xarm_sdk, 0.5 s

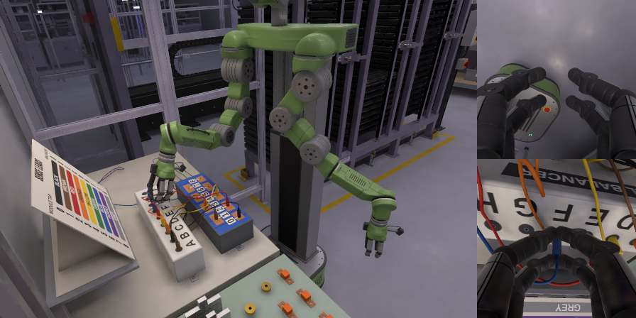R 611 -75 965, 43 2 -90, -5 100 0, 0, tips 19 -5 147, 18 6 147, -18 8 146, -18 -8 147. L 3 490 669, 0 1 -100, 89 46 0, 24, tips 18 20 146, 18 -20 147, -18 -20 147, -18 20 147. Base. Camera 917 777 1586, -56 -67 -49, -75 66 -6
right.set_servo_cartesian([611.2, -75.1, 964.5, 180.0, 25.5, -177.1])
right.set_gripper_position(0)
right.move_thumb(18.5, -5.3, 146.6)
right.move_index(18.4, 5.6, 146.8)
right.move_middle(-18.4, 8.4, 146.3)
right.move_ring(-18.4, -8.5, 146.5)
left.set_servo_cartesian([3.3, 490.0, 669.1, 179.8, -0.4, 117.7])
left.set_gripper_position(159)
left.move_thumb(18.5, 19.8, 146.5)
left.move_index(18.4, -19.7, 146.6)
left.move_middle(-18.4, -19.8, 146.6)
left.move_ring(-18.4, 19.7, 146.6)
base.move(0.0, 0.0, 0.0)

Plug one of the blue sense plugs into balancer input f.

right.set_servo_cartesian([610.1, -74.8, 944.3, 180.0, 25.1, -177.1])
right.move_thumb(18.5, 10.7, 138.1)
right.move_index(18.4, -17.4, 133.8)
right.move_middle(-18.4, -14.1, 134.7)
right.move_ring(-18.4, 14.5, 134.5)
left.set_servo_cartesian([3.3, 490.0, 669.3, 179.9, -0.5, 117.7])
left.set_gripper_position(157)
left.move_index(18.4, -19.6, 146.6)
left.move_middle(-18.4, -19.7, 146.5)
left.move_ring(-18.4, 19.4, 146.5)
base.move(-0.1, 0.0, 0.0)
